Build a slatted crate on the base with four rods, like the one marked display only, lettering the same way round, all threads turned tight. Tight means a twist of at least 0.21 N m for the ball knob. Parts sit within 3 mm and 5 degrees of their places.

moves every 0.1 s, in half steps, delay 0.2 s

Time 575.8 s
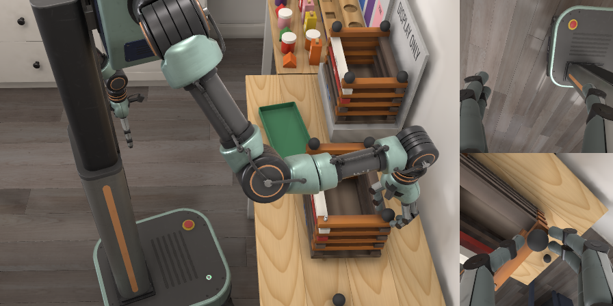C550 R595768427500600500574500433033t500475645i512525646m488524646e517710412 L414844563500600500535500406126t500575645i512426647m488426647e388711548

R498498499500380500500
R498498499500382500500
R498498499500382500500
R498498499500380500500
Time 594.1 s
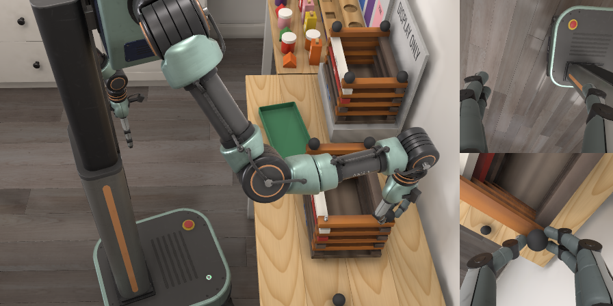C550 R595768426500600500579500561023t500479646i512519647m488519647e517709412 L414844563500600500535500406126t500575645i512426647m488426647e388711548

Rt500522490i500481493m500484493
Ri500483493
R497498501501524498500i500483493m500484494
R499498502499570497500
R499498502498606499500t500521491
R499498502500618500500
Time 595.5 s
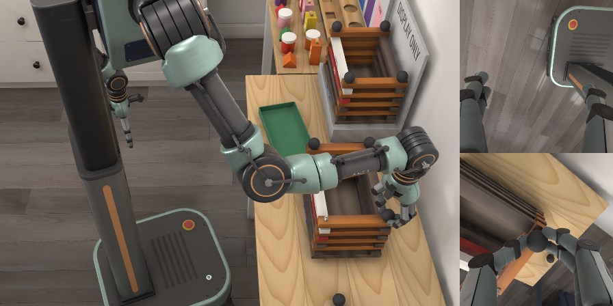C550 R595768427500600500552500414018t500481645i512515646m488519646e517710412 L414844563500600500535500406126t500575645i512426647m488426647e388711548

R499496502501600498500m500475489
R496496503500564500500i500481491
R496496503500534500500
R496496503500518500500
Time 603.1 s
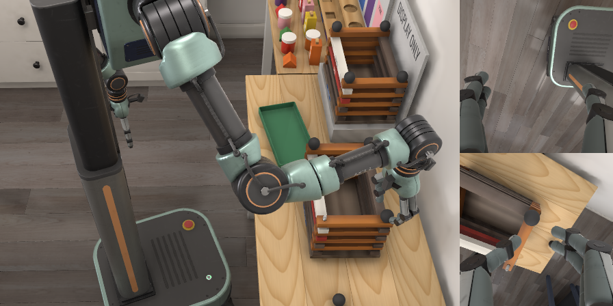C550 R590756421500600500556500417042t500470645i512529647m488529646e514704400 L414844563500600500535500406126t500575645i512426647m488426647e388711548

R457576447500408500500
R457576447500410500500
R456578446500408500500
R459574448498410499500
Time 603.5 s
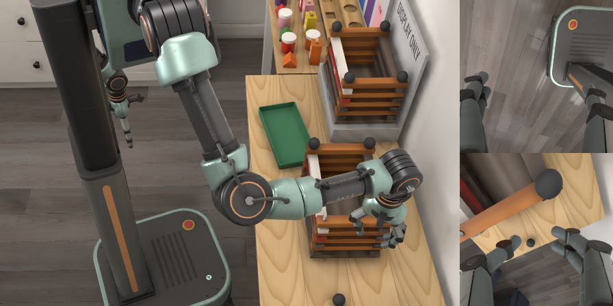C550 R581772409500600500597500476042t500470645i512529647m488529646e503703392 L414844563500600500535500406126t500575645i512426647m488426647e388711548

R459574448500410500500
R460572451500414500500
R463564454501422498500
R472548468499440497500
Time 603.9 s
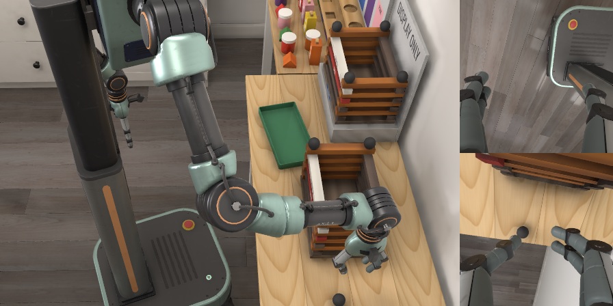C550 R574786399500600500595500531042t500470645i512529647m488529646e499703390 L414844563500600500535500406126t500575645i512426647m488426647e388711548

R481532479498460499500
R491516491500478500500
hold
hold
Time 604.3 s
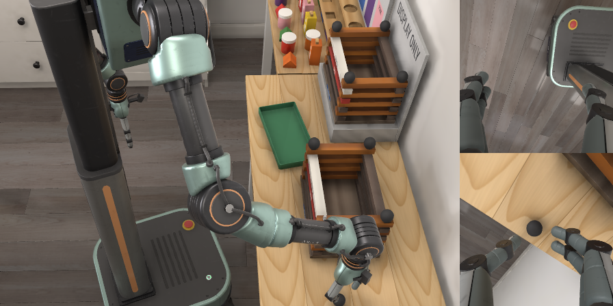C550 R568797392501600500573499568042t500470645i512529647m488529646e496704390 L414844563500600500535500406126t500575645i512426647m488426647e388711548

hold
hold
hold
R497518501
R497540501497500501500
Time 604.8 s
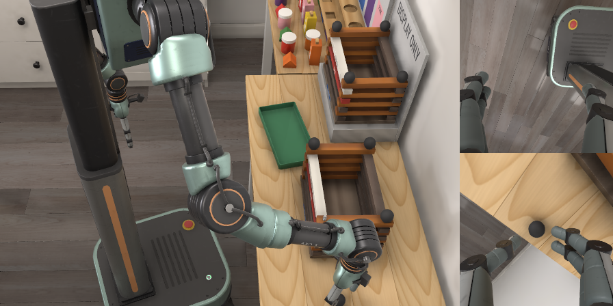C550 R568798391500600501571499571042t500470645i512529647m488529646e496704390 L414844563500600500535500406126t500575645i512426647m488426647e388711548

R499548502
R499540502
R499522502
hold
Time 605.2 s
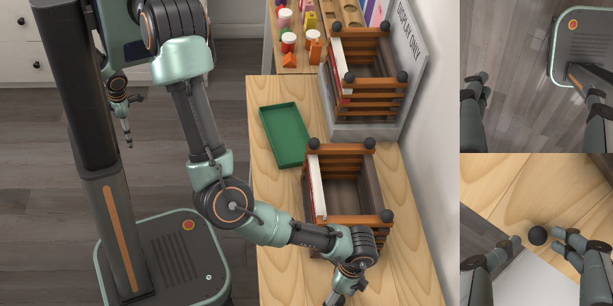C550 R568805391500600500571500571042t500470645i512529647m488529646e498708395 L414844563500600500535500406126t500575645i512426647m488426647e388711548

hold
hold
Rt500508500i500492500m500492500
Rt500512500i500488500m500489500
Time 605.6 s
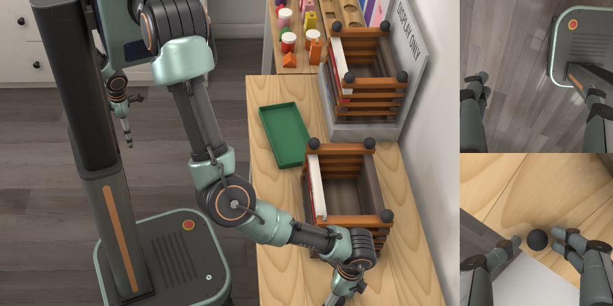C550 R568807391500600499571500571042t500470645i512529647m488529646e499709397 L414844563500600500535500406126t500575645i512426647m488426647e388711548

Rt500511500i500489500m500489500
Rt500507498i500494498m500495499
Rt500516493i500488495m500488496
Rt500525487i500480491m500481492
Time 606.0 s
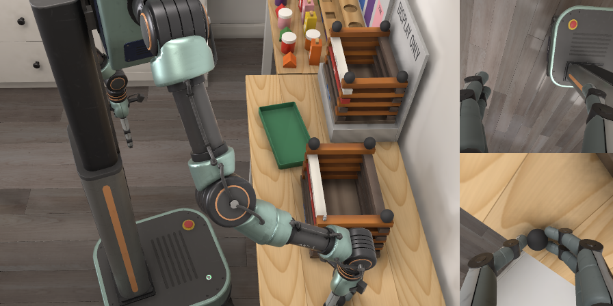C550 R568807391500600499571500571022t500480645i512519647m488520647e499709397 L414844563500600500535500406126t500575645i512426647m488426647e388711548

Rt500526487i500479491m500479491
Rt500526487i500478491m500478491
R499486502500498500500
R498464504500492500500
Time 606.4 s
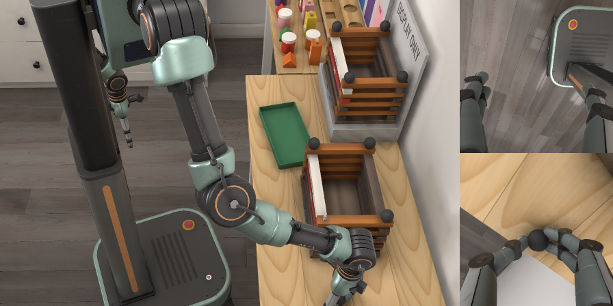C550 R568807391500600499571500571018t500483644i512518646m488518646e499709397 L414844563500600500535500406126t500575645i512426647m488426647e388711548

R496438512500476500500
R493420528500452500500
R489406539500428500500
R485396546502412501500
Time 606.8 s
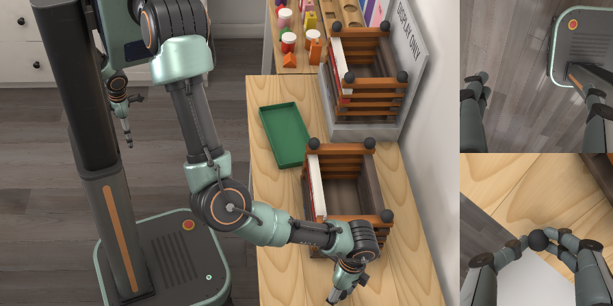C550 R567799393500600499562500579018t500483644i512518646m488518646e496707393 L414844563500600500535500406126t500575645i512426647m488426647e388711548

R485390551501404503500
R486392554501404503500
R487402552501404503500
R487418552502404501500
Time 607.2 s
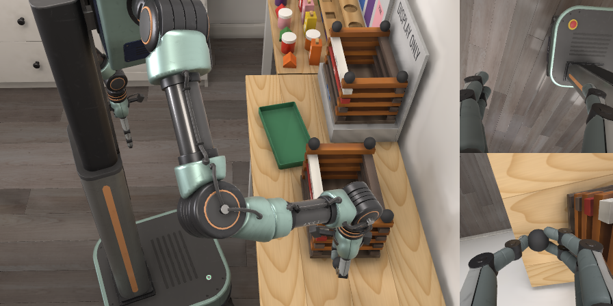C550 R564775404500600499496501600018t500483644i512518646m488518646e494691378 L414844563500600500535500406126t500575645i512426647m488426647e388711548

R485438551502402501500
R485454551502402501500
R485468551500402500500
R488482550500406500500
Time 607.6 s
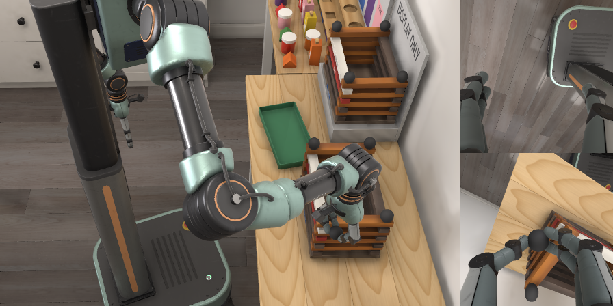C550 R561762414500600500433500574018t500483644i512518646m488518646e497681373 L414844563500600500535500406126t500575645i512426647m488426647e388711548

R488492550499404502500
R488496550501406503500
R488498546502416501500
R490498533500434500500
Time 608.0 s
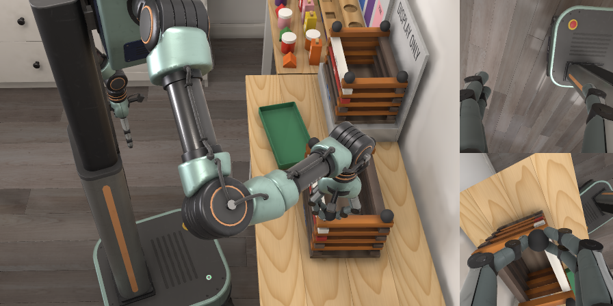C550 R559759423500600499403500523018t500483644i512518646m488518646e496688377 L414844563500600500535500406126t500575645i512426647m488426647e388711548

R493500523500454500500
R495500513500474500500
R498498508500488500500
hold
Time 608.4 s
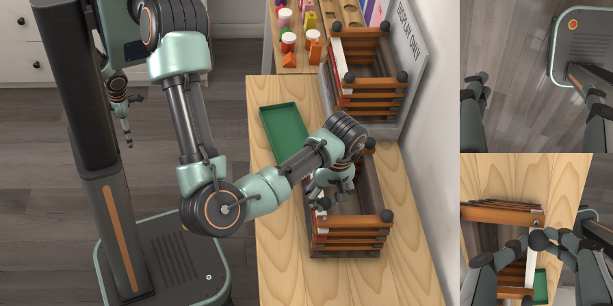C550 R557759429499600500402499481018t500483644i512518646m488518646e493698383 L414844563500600500535500406126t500575645i512426647m488426647e388711548

hold
Rt500525488i500478491m500477490
hold
R501504494500490500500
R503512486501474498500
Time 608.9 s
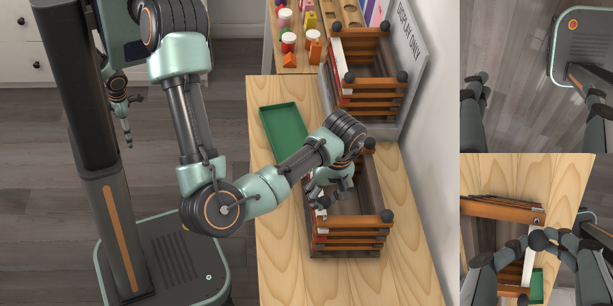C550 R557759430500600500402499478018t500483644i512518646m488518646e493699384 L414844563500600500535500406126t500575645i512426647m488426647e388711548

R505518482501468498500
R504520484500474500500
R503520490500484500500
R499518497
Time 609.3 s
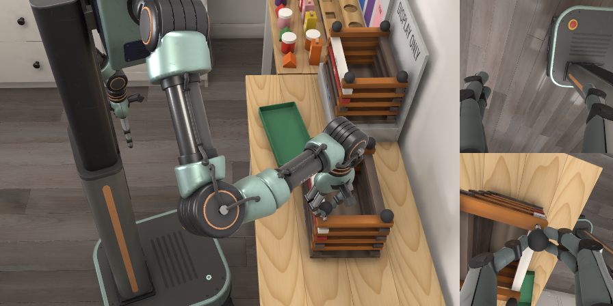C550 R558763426500600500408500460018t500483644i512518646m488518646e493698383 L414844563500600500535500406126t500575645i512426647m488426647e388711548

R499518502
R499518502
R499512502
R500504500
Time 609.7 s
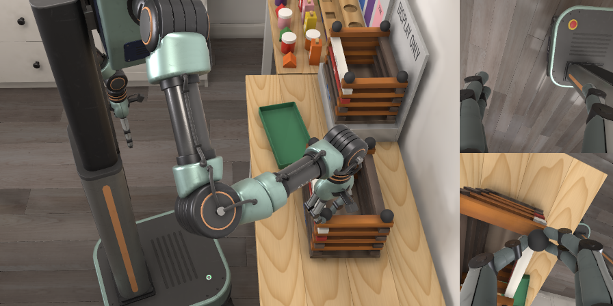C550 R558767426500600500409500458018t500483644i512518646m488518646e491701385 L414844563500600500535500406126t500575645i512426647m488426647e388711548

hold
hold
R500502500500548500500
R501502498501594498500
R501502498501620498500
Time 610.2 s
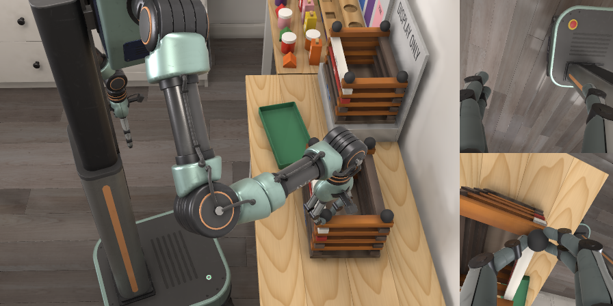C550 R558767426500600500409500458018t500482644i512517645m488517645e491701385 L414844563500600500535500406126t500575645i512426647m488426647e388711548

R501502498500622500500
R501502498500624500500
R499502497500622500500
R499502497498620499500
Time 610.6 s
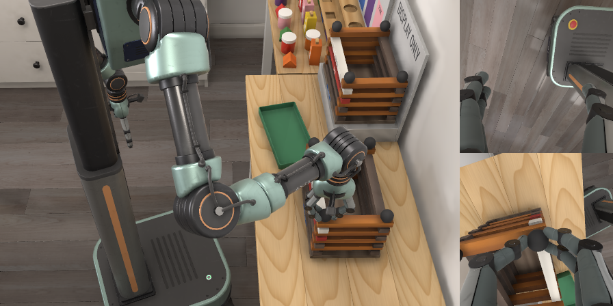C550 R558767426500600500404500529018t500482644i512517645m488517645e491701385 L414844563500600500535500406126t500575645i512426647m488426647e388711548

R499502497498622499500
R498502499498622499500
R498502499500624500500
R498500499500622500500
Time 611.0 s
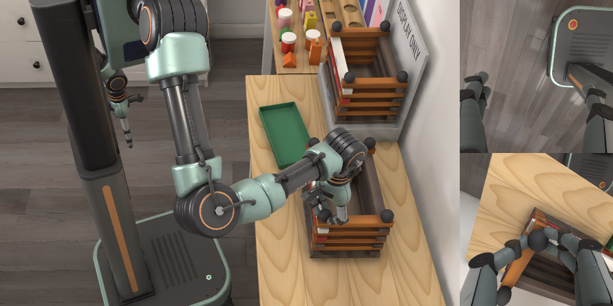C550 R558767425500600500458500591018t500482644i512517645m488517645e491700384 L414844563500600500535500406126t500575645i512426647m488426647e388711548

R498500499500622500500
R498502499498622499500
R497500501498620499500
R497500501500620500500
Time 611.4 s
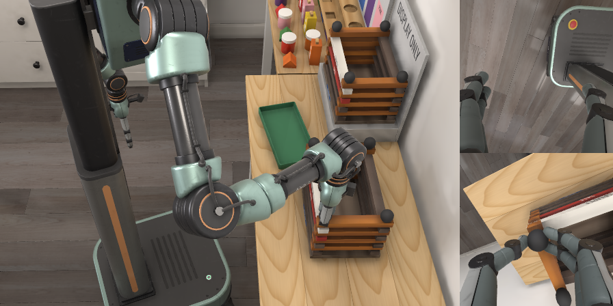C550 R558767425500600500541500591018t500482644i512517645m488517645e491699384 L414844563500600500535500406126t500575645i512426647m488426647e388711548

R497502501500620500500
R499500502500620500500
R499500502499618502500
R499500502500620500500
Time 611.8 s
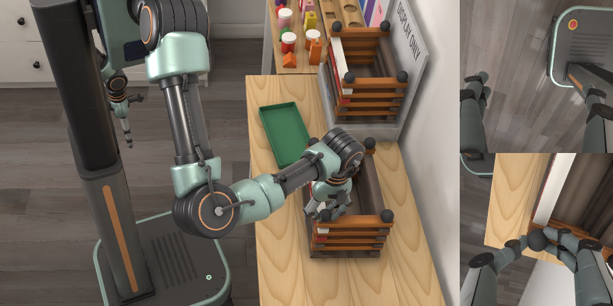C550 R557767426501600500596499528018t500482644i512517645m488517645e490699384 L414844563500600500535500406126t500575645i512426647m488426647e388711548

R499500502500618500500
R499500502500622500500
R499500502502622501500
R502500501502622501500
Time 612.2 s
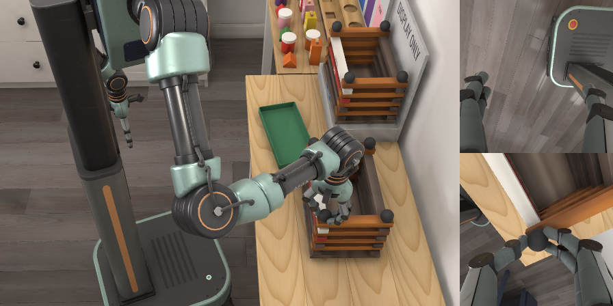C550 R558767426501600500586499448018t500482644i512517645m488517645e490700384 L414844563500600500535500406126t500575645i512426647m488426647e388711548

R502500501500620500500
R502500501500620500500
R502500501500620500500
R502500501500620500500
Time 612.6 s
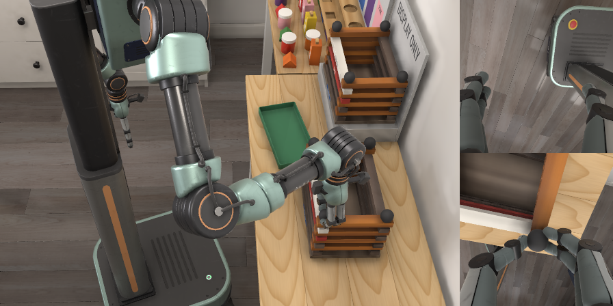C550 R558767426500600500517500401018t500482644i512517645m488517645e490701385 L414844563500600500535500406126t500575645i512426647m488426647e388711548

R502500501500610500500
R500500500501572498500
R500500500501530498500
hold
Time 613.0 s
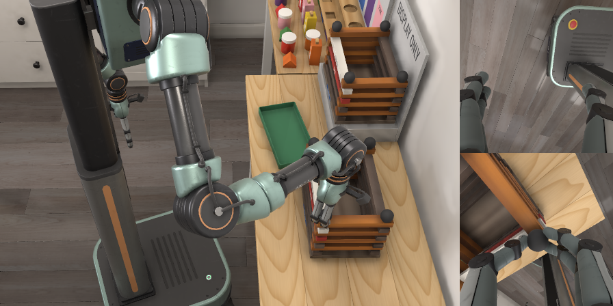C550 R558767426500600499439499421018t500482644i512517645m488517645e491701386 L414844563500600500535500406126t500575645i512426647m488426647e388711548

hold
Rt500520491i500484494m500484494
Rt500507497i500494498m500494498
Rt500499500i500501500m500501500
Rt500498500i500502500m500502500
Rt500497500i500503500m500503500
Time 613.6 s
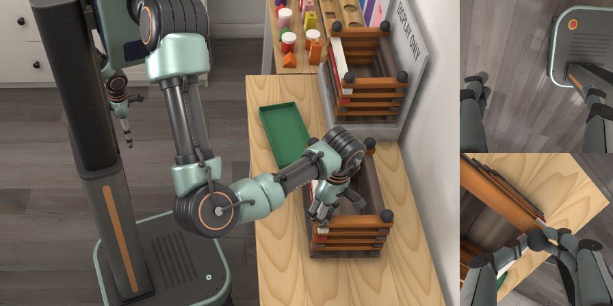C550 R558767426501600499429500430020t500481644i512518646m488518645e491701385 L414844563500600500535500406126t500575645i512426647m488426647e388711548

Ri500503500m500503500
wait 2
R499498502500492500500
R497498501500452500500
R497496501500410500500t500499500i500501500
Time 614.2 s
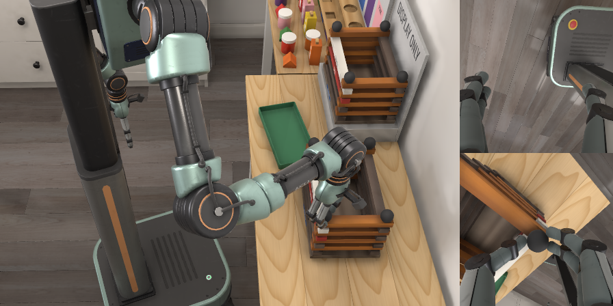C550 R558768426501600500430500428027t500478644i512522646m488522645e490701385 L414844563500600500535500406126t500575645i512426647m488426647e388711548

R497496501499386502500t500498501i500502501m500502501
R497498501499380502500
R499500502500380500500t500498501
R498498499500382500500i500501500
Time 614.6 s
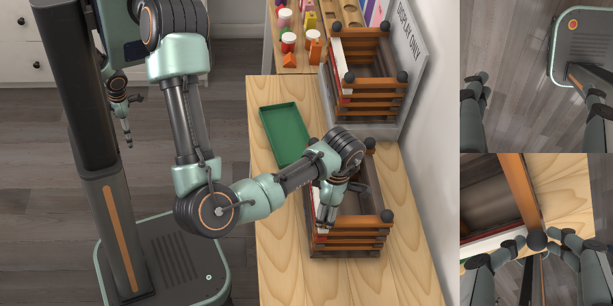C550 R558767426500600500485500401029t500476645i512523646m488523646e491701385 L414844563500600500535500406126t500575645i512426647m488426647e388711548

R498498499500382500500t500499500i500501500m500501500
R498498499500382500500
R497498501500380500500
R499498502500382500500
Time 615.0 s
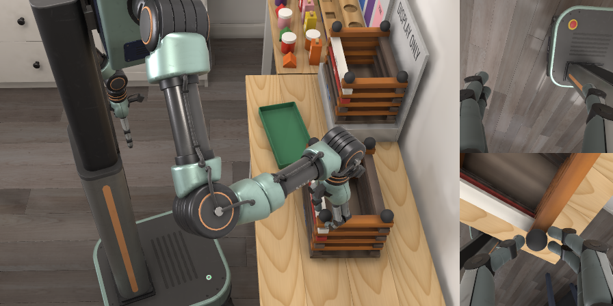C550 R558767426500600500572500430032t500475646i512524647m488524646e490700384 L414844563500600500535500406126t500575645i512426647m488426647e388711548

R500500500500378500500
R500500500500380500500
R498498499500382500500
R500498500500380500500
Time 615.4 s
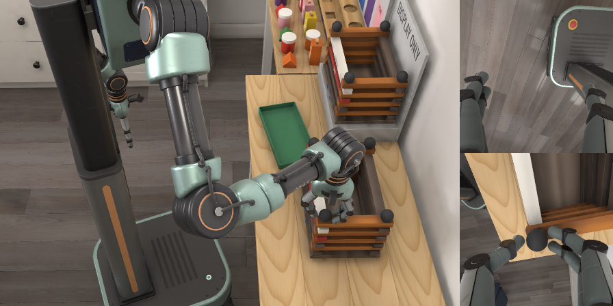C550 R558767426501600500600499497033t500475645i512524647m488524646e490700384 L414844563500600500535500406126t500575645i512426647m488426647e388711548

R501498498500378500500
R500498500500382500500
R500498500500380500500
R500498500498382499500
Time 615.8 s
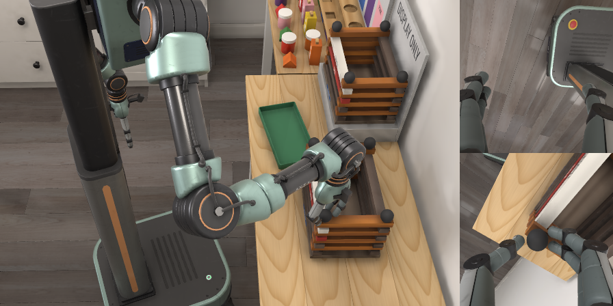C550 R558767425500600500568500573033t500475645i512524647m488524646e491699384 L414844563500600500535500406126t500575645i512426647m488426647e388711548

R502498501498380499500
R501500503500378500500
R501500503500380500500
R500498500500382500500
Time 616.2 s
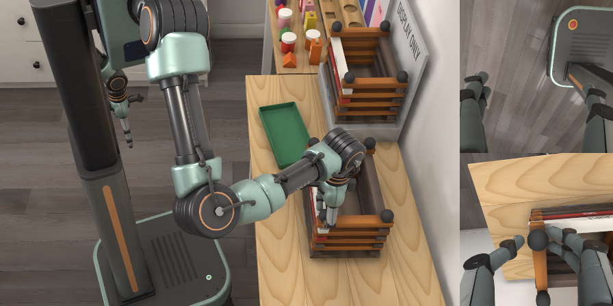C550 R558767425501600500491500600033t500475645i512524647m488524646e491699384 L414844563500600500535500406126t500575645i512426647m488426647e388711548

R502498501500380500500
R501498503500382500500
R500498504500380500500
R499498502498380499500
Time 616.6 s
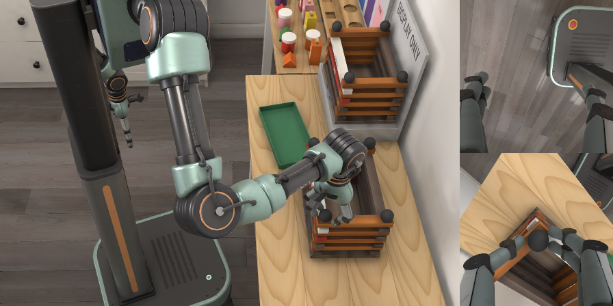C550 R558767425500600500414500551033t500475645i512524647m488524646e491700384 L414844563500600500535500406126t500575645i512426647m488426647e388711548

R499500502498380499500
R499500502500388500500
R499498502500426500500
hold
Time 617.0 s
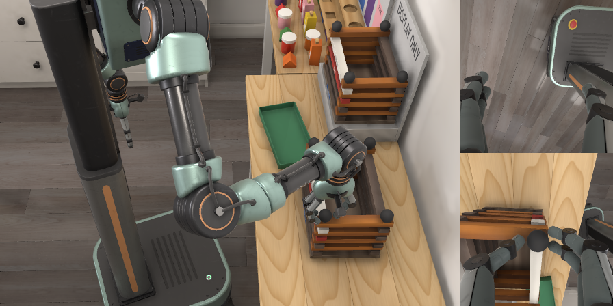C550 R558767426500600500402500479033t500475645i512524647m488524646e491700385 L414844563500600500535500406126t500575645i512426647m488426647e388711548

hold
hold
Rt500505500i500495500m500492500
Rm500490500
Rt500505500i500495500m500496500
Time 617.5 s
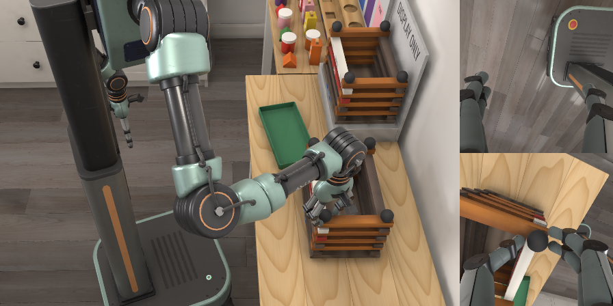C550 R558767426500600500409500458030t500476645i512523647m488523646e491700385 L414844563500600500535500406126t500575645i512426647m488426647e388711548

Rt500505500i500495500m500501500
Rt500500499i500495500
Rt500506497i500496498m500493498
Rt500518493i500487495m500485495
Rt500522491i500484493m500482494
R499498502500524500500t500522491i500484494
R499498502500570500500i500483494m500483494
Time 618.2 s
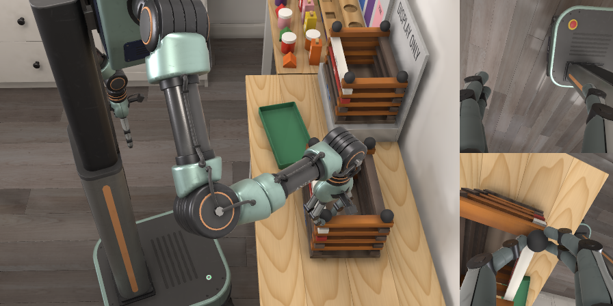C550 R558767426500600500409500458021t500480645i512518646m488518646e491700385 L414844563500600500535500406126t500575645i512426647m488426647e388711548

R497498501500604500500t500522490i500483493m500482493
R497498501500618500500
R497498501500620500500t500523490i500482493m500481493
R499498502500620500500t500523489
